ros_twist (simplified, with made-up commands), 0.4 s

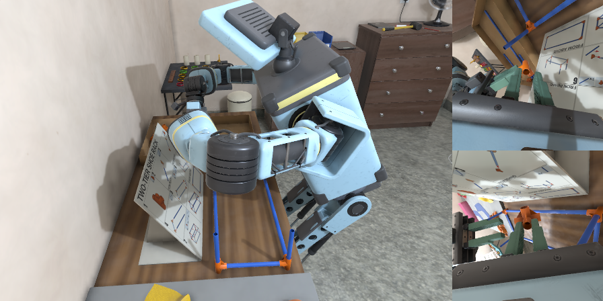R 426 -33 212, 1 69 -72, -4 -72 -69, 15. L 419 46 231, 1 -71 -71, 70 51 -50, 22. Base. Camera 313 908 770, 0 -83 -55, -100 2 -3

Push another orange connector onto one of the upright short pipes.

right_twist: {linear: {x: -0.008, y: 0.021, z: 0.007}, angular: {x: 0.03, y: -0.06, z: 0.05}}
right_gripper: {position: 0.000}
left_twist: {linear: {x: 0.000, y: 0.000, z: 0.000}, angular: {x: 0.00, y: 0.00, z: 0.00}}
left_gripper: {position: 0.022}
cmd_vel: {linear: {x: 0.000, y: 0.000}, angular: {z: 0.000}}
